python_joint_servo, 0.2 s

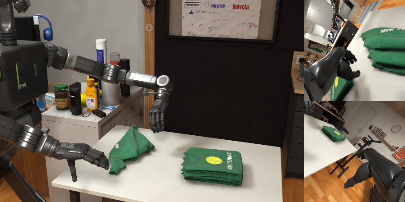R joints 114 67 -145 109 -27 -14 122, 513 -293 953, 39 18 -91, 82 38 43, 96, tips 15 -12 123, 21 106 124, 4 106 125, -13 107 122, -28 104 102. L joints 66 31 -58 48 -72 77 78, 593 199 912, 24 -19 -95, 21 97 -14, 33, tips 15 -23 125, 21 -71 125, 4 -71 125, -12 -71 122, -28 -74 109. Torso joints 337. Base. Camera 1019 -1165 1531, -30 90 -32, 95 32 0
right.servo_j([1.992, 1.164, -2.532, 1.904, -0.480, -0.240, 2.137])
right.gripper.move(0.096)
right.move_thumb(0.015, -0.012, 0.123)
right.move_index(0.021, 0.106, 0.124)
right.move_middle(0.004, 0.106, 0.125)
right.move_ring(-0.013, 0.107, 0.122)
right.move_little(-0.028, 0.104, 0.102)
left.servo_j([1.149, 0.541, -1.012, 0.839, -1.250, 1.347, 1.369])
left.gripper.move(0.033)
left.move_thumb(0.015, -0.023, 0.125)
left.move_index(0.021, -0.071, 0.125)
left.move_middle(0.004, -0.071, 0.125)
left.move_ring(-0.012, -0.071, 0.122)
left.move_little(-0.028, -0.074, 0.109)
torso.move(0.337)
base.move(0.000, 0.000, 0.000)

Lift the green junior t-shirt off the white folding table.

left.servo_j([1.126, 0.533, -1.013, 0.827, -1.251, 1.329, 1.345])
left.gripper.move(0.032)
left.move_thumb(0.015, -0.024, 0.125)
left.move_middle(0.004, -0.070, 0.125)
left.move_ring(-0.013, -0.071, 0.122)
left.move_little(-0.028, -0.073, 0.109)
